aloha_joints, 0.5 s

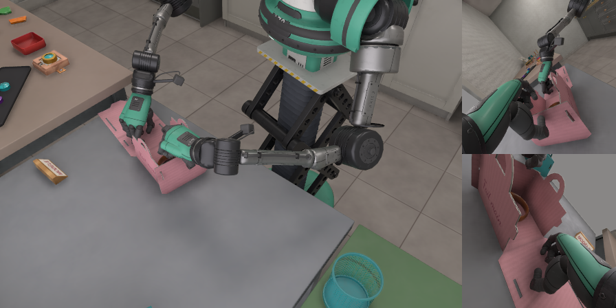R joints 49 47 -65 103 50 -51 18, 498 -106 -4, 1 1 -100, 81 59 1, 18, tips 15 23 104, 17 69 106, 6 44 73, -10 41 65, -22 40 58. L joints 28 26 -19 94 86 -72 -57, 489 71 88, 10 -44 -89, -19 87 -45, 23, tips 15 -20 106, 17 -72 108, 6 -44 74, -10 -40 66, -22 -39 60. Torso joints 328. Base. Camera 755 657 762, -40 -55 -73, -80 60 0
[0.485, 0.461, -0.328, 1.645, 1.500, -1.259, -0.994, 0.24, 0.015, -0.020, 0.106, 0.017, -0.072, 0.108, 0.006, -0.044, 0.074, -0.010, -0.040, 0.066, -0.022, -0.039, 0.060, 0.859, 0.819, -1.134, 1.793, 0.864, -0.893, 0.318, 0.19, 0.015, 0.023, 0.104, 0.017, 0.069, 0.106, 0.006, 0.044, 0.073, -0.010, 0.041, 0.065, -0.022, 0.040, 0.058, 0.328, 0.000, 0.000, 0.000]

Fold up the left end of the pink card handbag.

[0.480, 0.469, -0.317, 1.635, 1.516, -1.266, -1.012, 0.22, 0.017, -0.021, 0.106, 0.017, -0.072, 0.108, 0.006, -0.044, 0.075, -0.010, -0.040, 0.066, -0.021, -0.039, 0.060, 0.850, 0.811, -1.142, 1.780, 0.856, -0.882, 0.318, 0.21, 0.016, 0.022, 0.106, 0.016, 0.071, 0.108, 0.006, 0.044, 0.073, -0.010, 0.041, 0.065, -0.021, 0.040, 0.058, 0.327, 0.000, 0.000, 0.000]
